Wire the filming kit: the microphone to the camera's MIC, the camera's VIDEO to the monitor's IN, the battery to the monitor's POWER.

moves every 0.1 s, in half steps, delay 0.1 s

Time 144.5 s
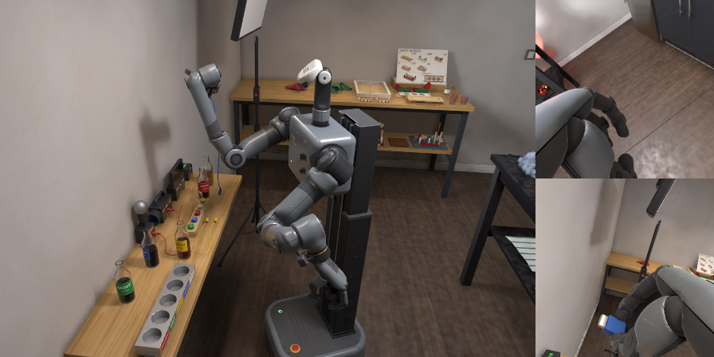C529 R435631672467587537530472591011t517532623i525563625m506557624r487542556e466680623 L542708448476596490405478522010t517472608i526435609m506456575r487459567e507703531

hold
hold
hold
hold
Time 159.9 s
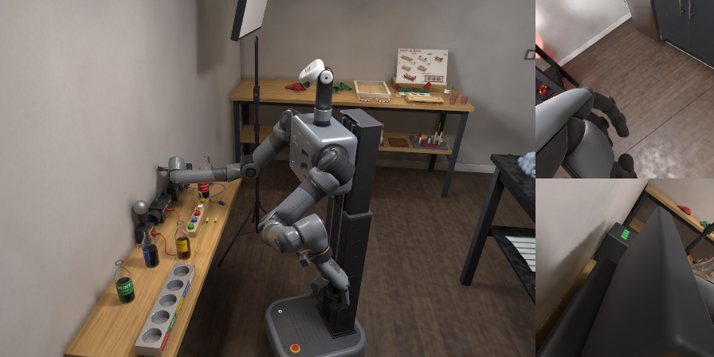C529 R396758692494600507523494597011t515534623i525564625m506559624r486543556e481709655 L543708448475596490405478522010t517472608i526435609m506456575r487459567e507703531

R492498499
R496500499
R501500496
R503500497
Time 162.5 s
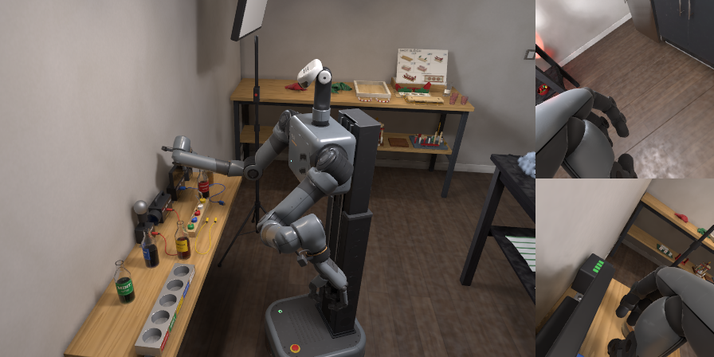C529 R402731698492599507520495598027t517525623i525568624m506568624r487540566e485712658 L542708448476596490405478522010t517472608i526435609m506456575r487459567e507702531

R525430502501484498500e498502473
R518454499500488500500
R509478499
hold
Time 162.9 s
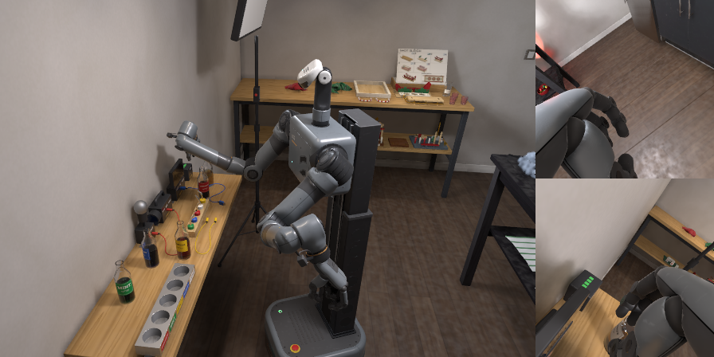C529 R407716698491599506509495599027t517525623i525568624m506568624r487540566e486713656 L542708448476596490405478522010t517472608i526435609m506456575r487459567e507703531

hold
R498500499
hold
hold
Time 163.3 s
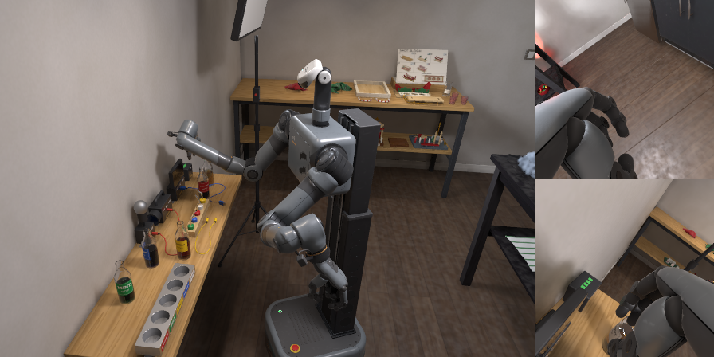C529 R407715698491599506509495599027t517525623i525568624m506568624r487540566e486713656 L542707448476596490405478522010t517472608i526435609m506456575r487459567e507703531

R503500499500494500500t500505500i500496500m500495500
R504500495501486503500
R508498490501478503500i500499500m500498500
R512498487502472505500t502517495i499492498m500493497r500500498
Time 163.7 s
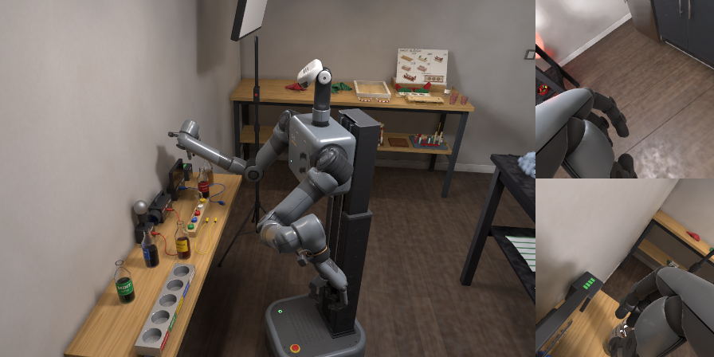C529 R407715697490599506504494600020t517528623i525565624m506565625r487540566e487714656 L542708448476596490405478522010t517472608i526435609m506456575r487459567e507703531

R510498487501468507500t500503499i500498499m500498499r500499500
R510498485501464507500t501511497i499494499m500494498r500500498
R510498485502464505500t499491503i500503502m500503502r500500501
R512498486502464505500i500503501e544518524
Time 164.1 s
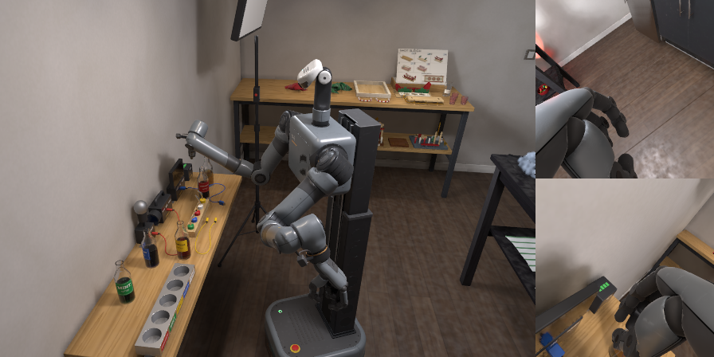C529 R409715694485599504480493598007t517537621i525561623m506560623r487540566e495719657 L542708448476596490405478522010t517472608i526435609m506456575r487459567e507703531

R512498486501464507500e547516538
R512498486501464507500i500501500r500500501e546514531
R512498486500464506500t500499500e543512526
R510498485500464506500e543508528
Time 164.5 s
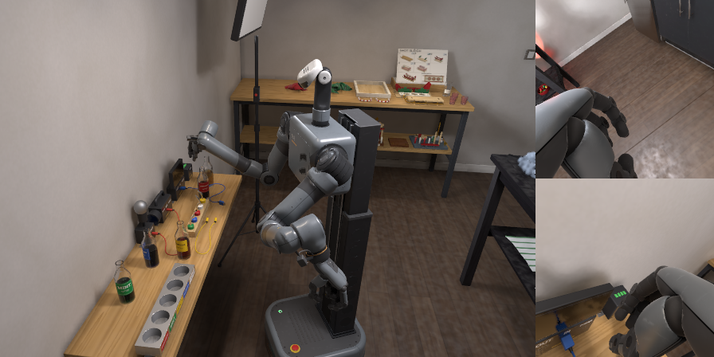C529 R412714691480598501454490588017t517530624i525564624m506563625r487540566e505722663 L542708448476596490405478522010t517472608i526435609m506456575r487459567e507702531

R510498485501464507500e542508524
R510498487501464507500
R512498487501464507500
R512498487501464507500
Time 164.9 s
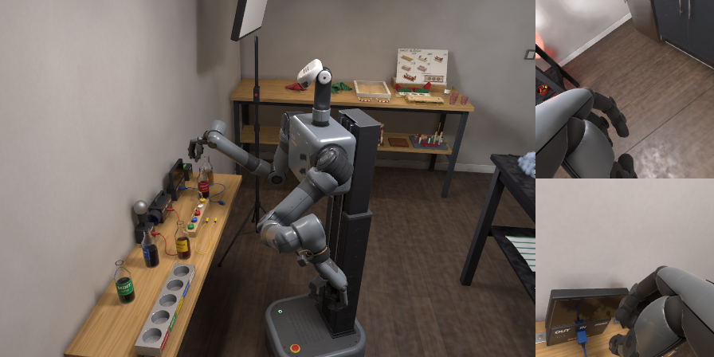C529 R414714687475597495432486572017t517530624i525564625m506563625r487540567e514724668 L542708448476596490405478522010t517472608i526435609m506456575r487459567e507703531

R510498485501464507500
R510498485502464505500
R510498487502464505500
R510500487500464506500
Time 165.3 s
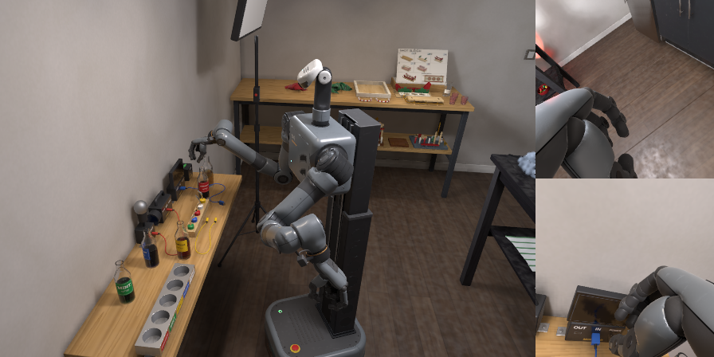C529 R416713684473596489416482550017t517530624i525564625m506563625r487540567e522725671 L542708448476596490405478522010t517472608i526435609m506456575r487459567e507702531

R512500487500464506500
R514500486501464507500
R519506486501464507500e541488538
R522512487501464507500
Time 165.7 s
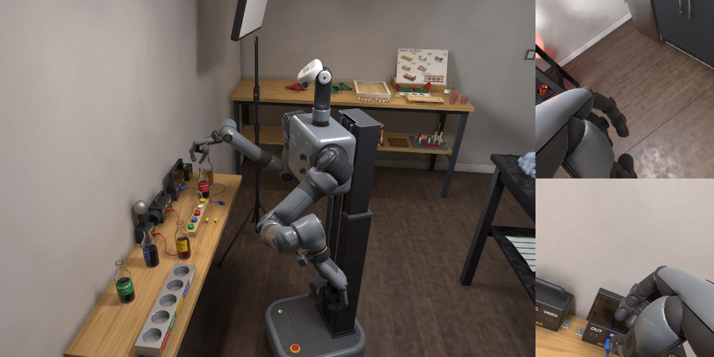C529 R419713681473595483406477525017t517530624i525564625m506563625r487540567e528724676 L542708448476596490405478522010t517472608i526435609m506456575r487459567e507702531

R526516489500464506500
R527516487500464506500
R528518485501464507500
R527518487502464505500
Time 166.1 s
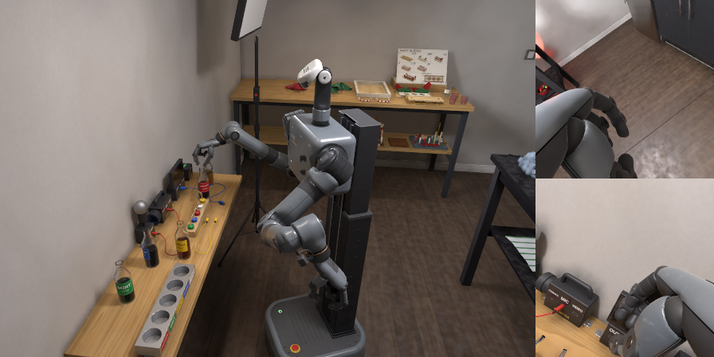C529 R424716677474593476404472498017t517530624i525564625m506563625r487540567e537721682 L542707448476596490405478522010t517472608i526435609m506456575r487459567e507702531

R527518487502464505500
R527520487500464506500
R527518487500464506500
R527518487502464505500
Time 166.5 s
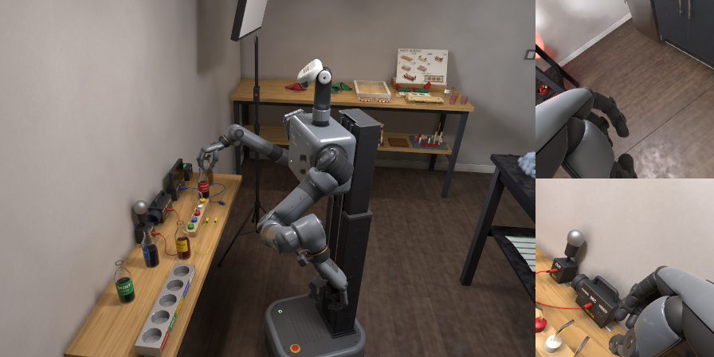C529 R430720674477593470410468472017t517530624i525564625m506563625r487540567e544719687 L542708448476596490405478522010t517472608i526435609m506456575r487459567e507702531

R527518487502464505500
R525518486501464507500
R526524489502464505500
R526536495500466504500
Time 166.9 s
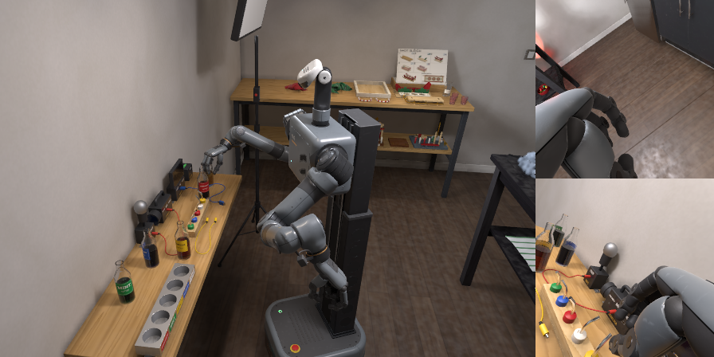C529 R436724671481592466423464447017t517530624i525564625m506563625r487540567e546716690 L542708448476596490405478522010t517472608i526435609m506456575r487459567e507702531

R526554504500468504500e503500499
R527572513502472505500
R525584519500476504500
R523590522501478503500
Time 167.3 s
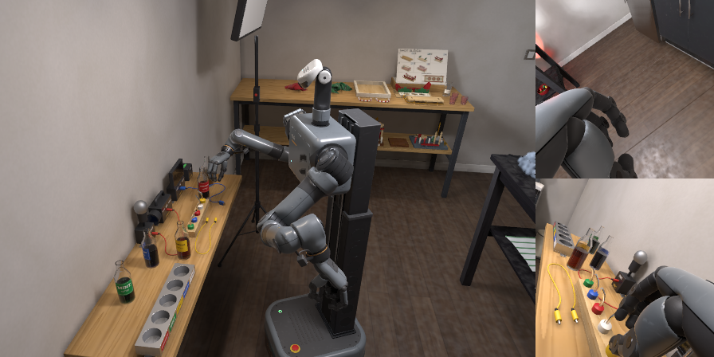C529 R442736671486592463439462430017t517530624i525564625m506563625r487540567e546716691 L542708448476596490405478522010t517472608i526435609m506456575r487459567e507702531

R519584518501482503500
R511572511502488501500
R505550504
R502528501
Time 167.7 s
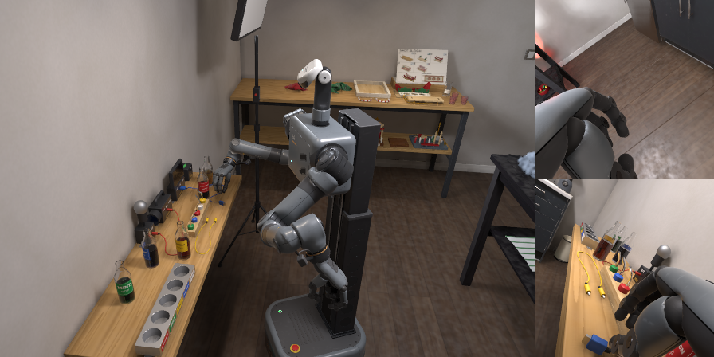C529 R447754675489591461450461423017t517530624i525564625m506563625r487540567e545716691 L542707448476596490405478522010t517472608i526435609m506456575r487459567e507702531

R500514500
hold
hold
hold
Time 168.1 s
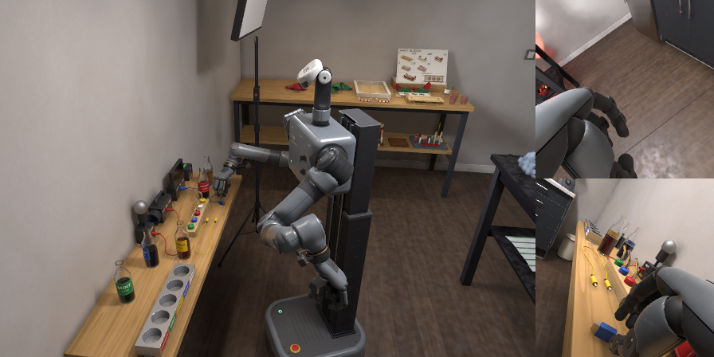C529 R447758675490592462450462422017t517530624i525564625m506563625r487540567e545716690 L542708448476596490405478522010t517472608i526435609m506456575r487459567e507702531

R502504501
R502512501502502501500
R503516499
R501514498503502499500
hold
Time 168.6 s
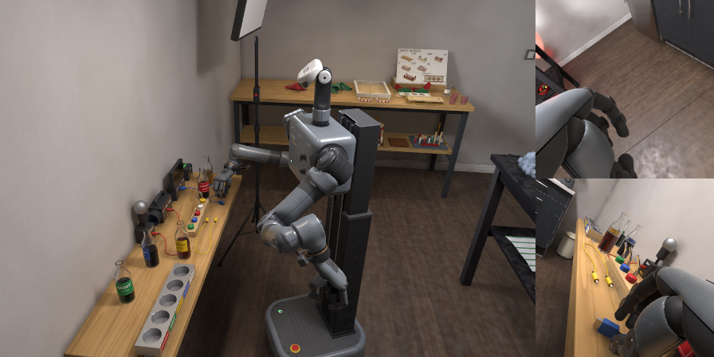C529 R447760675489592462449462423017t517530624i525564625m506563625r487540567e545717689 L542708448476596490405478522010t517472608i526435609m506456575r487459567e507702531

hold
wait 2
R501502503
hold
R500502500
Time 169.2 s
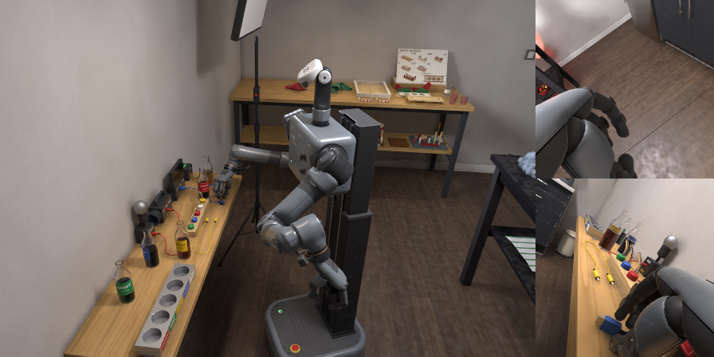C529 R447761675489592463449463423017t517530624i525564625m506563625r487540567e545717689 L542708448476596490405478522010t517472608i526435609m506456575r487459567e507702531

R500504500
hold
R500502500
R500502500
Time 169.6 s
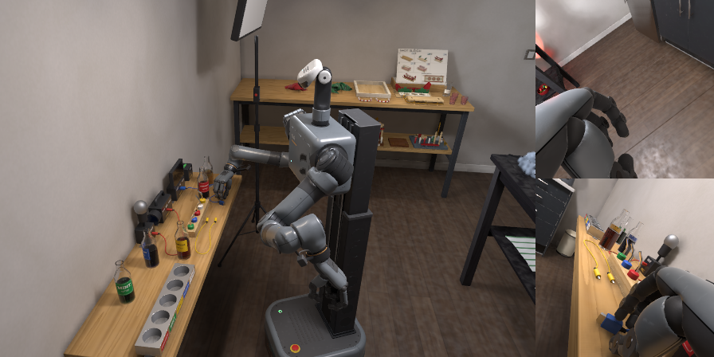C529 R447762676489592463449463422017t517530624i525564625m506563625r487540567e545717689 L542708448476596490405478522010t517472608i526435609m506456575r487459567e507702531

hold
R501502498
hold
R500500500
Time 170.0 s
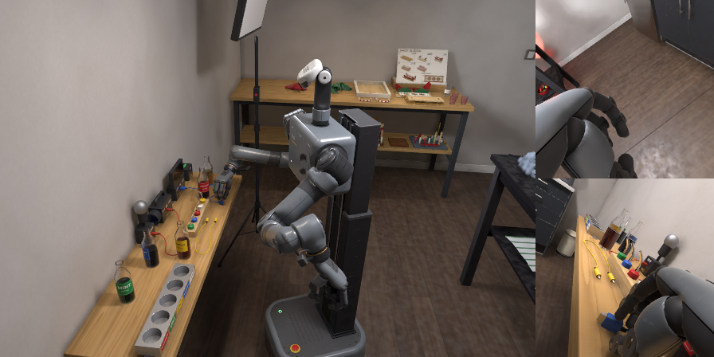C529 R447763675489592463449463423017t517530624i525564625m506563625r487540567e545717689 L542708448476596490405478522010t517472608i526435609m506456575r487459567e507702531

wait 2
R500502500
hold
R500502500
R500502500
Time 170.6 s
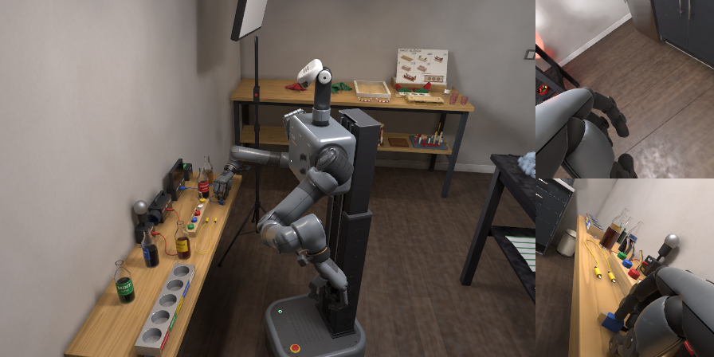C529 R447763675489592463449463422017t517530624i525564625m506563625r487540567e545717689 L542708448476596490405478522010t517472608i526435609m506456575r487459567e507702531

R500502500
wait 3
R500502500
hold
R500504500
hold
hold
